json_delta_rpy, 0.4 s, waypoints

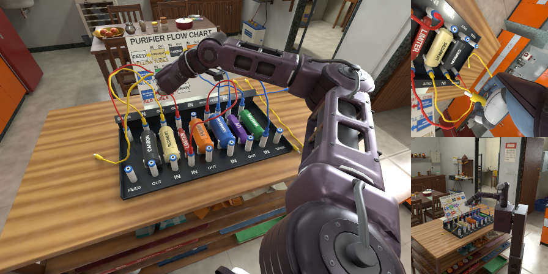R 580 -295 323, 93 -11 -35, -8 87 -48, 3, tips 14 28 90, 15 48 91, 5 38 53, -9 36 47, -19 35 42. Base. Head -41 46. Camera 112 -56 611, 53 -45 -72, -65 -76 0

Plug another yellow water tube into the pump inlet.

{"arm": {"position": {"x": 4.1, "y": 55.4, "z": 0.6}, "rotation": {"roll": 0.0, "pitch": 0.0, "yaw": 2.7}, "grip": 0.00, "thumb": {"thumb_x": 3.6, "thumb_y": 18.4, "thumb_z": -10.4}, "index": {"index_x": 5.0, "index_y": -18.9, "index_z": -14.0}, "middle": {"middle_x": 0.0, "middle_y": -0.7, "middle_z": 0.5}, "ring": {"ring_x": -0.2, "ring_y": 0.2, "ring_z": 0.0}, "little": {"little_x": 0.3, "little_y": 0.0, "little_z": -0.1}}, "base": {"forward": 6.8, "left": -28.8, "turn_left": -2.4}, "head": {"pan": 0.1, "tilt": 0.0}}
